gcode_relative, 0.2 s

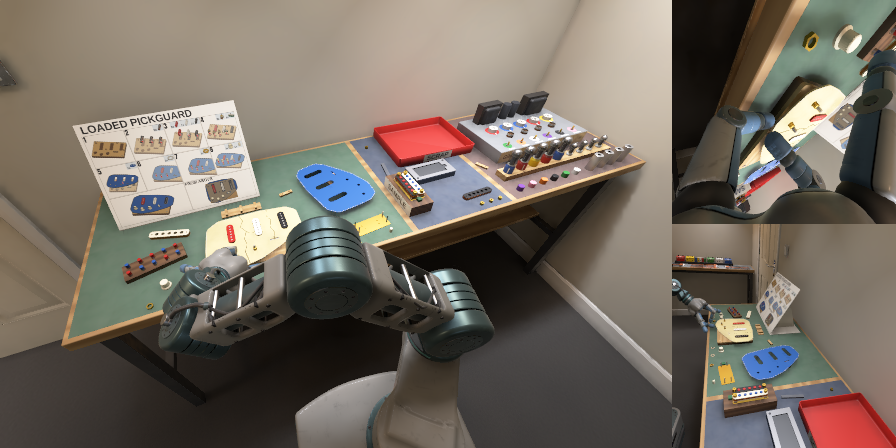R 493 287 47, 74 -10 -67, 66 -10 74, 0, tips 0 -30 157, 124 0 138, 0 -16 129, -124 0 139. Base. Head -13 47. Camera 18 145 647, 67 -16 -73, -23 -97 0

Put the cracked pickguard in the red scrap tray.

G91 G1 X6.9 Y-0.5 Z-4.3
